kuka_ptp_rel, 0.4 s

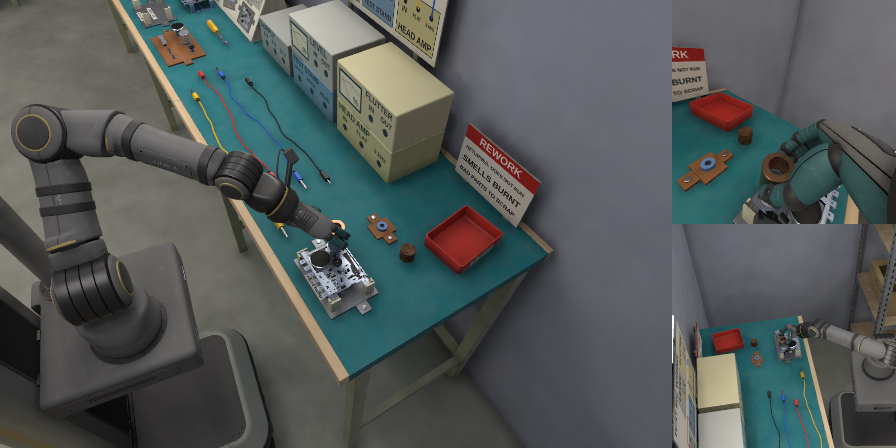R joints 88 -48 71 126 51 30 40, 491 -40 95, 52 18 -84, 36 -93 2, 30, tips 13 15 104, 18 58 106, 4 58 105. Torso joints 356. Base. Camera 312 -489 757, 22 56 -80, 93 -37 0

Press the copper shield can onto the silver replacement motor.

PTP_REL {A1 0.60, A2 1.17, A3 2.95, A4 1.69, A5 1.32, A6 -3.58, A7 -0.63}
GRIP(15.0)
